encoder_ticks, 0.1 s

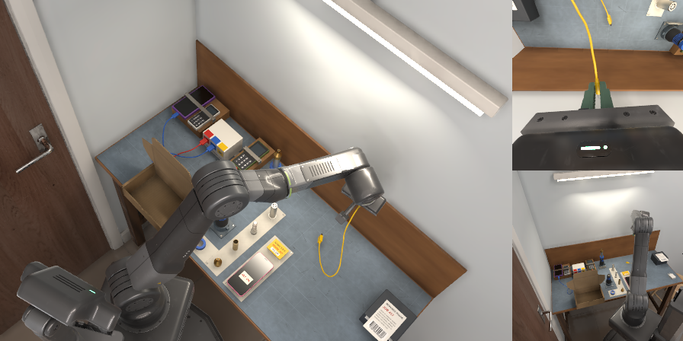R joints 54 40 57 12 64 -32, 430 -549 314, 34 -16 -93, 43 91 0, 8. Torso joints 467. Base. Camera -320 -318 1644, 50 5 -86, 22 -97 7
2662,2501,2700,2181,2774,1682,8,467,0,0,2048

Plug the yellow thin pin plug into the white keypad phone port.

2662,2449,2672,2184,2798,1736,0,467,0,0,2048
